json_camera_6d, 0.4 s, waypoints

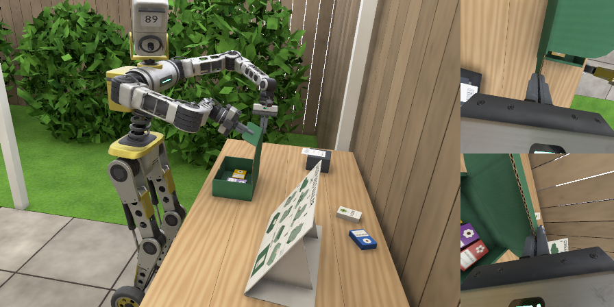R 81 -81 1452, 86 51 3, 47 -77 -43, 2. L 151 -104 1631, -9 98 20, -98 -13 16, 2. Base. Camera 749, 5 -92 -39
{"right": {"position": [0.081, -0.081, 1.452], "rotation": [0.196, -0.378, 0.905, 0.475, -0.771, -0.425], "gripper": 0.002}, "left": {"position": [0.151, -0.104, 1.631], "rotation": [-0.184, 0.178, -0.967, -0.978, -0.126, 0.163], "gripper": 0.002}, "base": [0.000, 0.000, 0.000]}

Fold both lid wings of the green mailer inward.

{"right": {"position": [0.082, -0.085, 1.449], "rotation": [0.205, -0.380, 0.902, 0.568, -0.704, -0.426], "gripper": 0.000}, "left": {"position": [0.151, -0.104, 1.631], "rotation": [-0.189, 0.180, -0.965, -0.978, -0.127, 0.168], "gripper": 0.000}, "base": [0.000, 0.000, 0.000]}
